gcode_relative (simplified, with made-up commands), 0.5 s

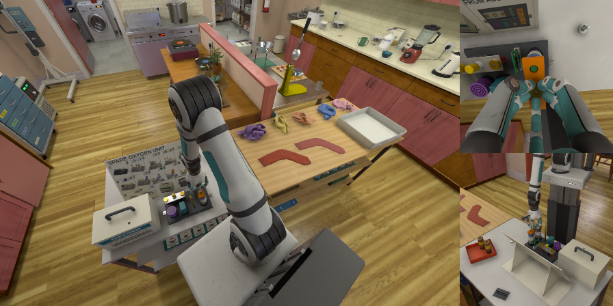R 474 -13 168, 0 0 -100, -97 -26 0, 19, tips 0 -17 147, 16 -5 146, 10 15 146, -11 15 146, -17 -5 147. Base. Camera 4 139 1018, 50 -40 -77, -62 -79 0

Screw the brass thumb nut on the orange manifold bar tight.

G91 G1 X0.3 Y-0.5 Z2.0 A0.0 B-0.1 C-1.8 S24.1
M100 (thumb) 0.0 -15.0 6.1
M100 (index) 16.9 -5.2 8.5
M100 (middle) 12.7 13.7 8.2
M100 (ring) -11.4 14.8 8.7
M100 (little) -19.7 -4.6 9.7
